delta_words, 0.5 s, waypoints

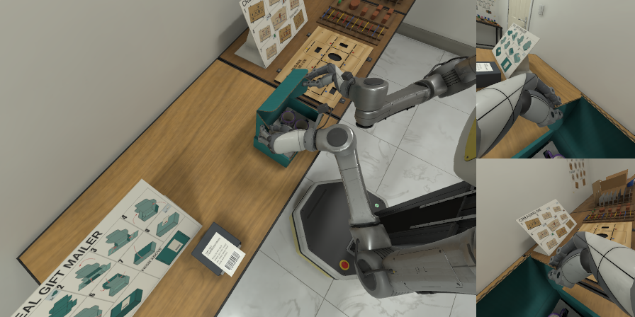R 222 631 584, -79 58 21, 26 0 97, 0, tips 17 40 134, 27 56 136, 6 53 135, -11 47 60. L 68 632 386, -39 57 72, 88 0 48, 0, tips 18 -44 134, 27 -59 135, 9 -58 134, -11 -47 60. Base. Camera 1548, -4 91 41, 100 4 0

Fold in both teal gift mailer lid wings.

R left 7 near 22 ccw 12 open 4t499497500i501503500m502504500r500500500 L right 20 up 1 away 12 cw 12 open 4t499503500i501496500m502496499r500500500 B500500500
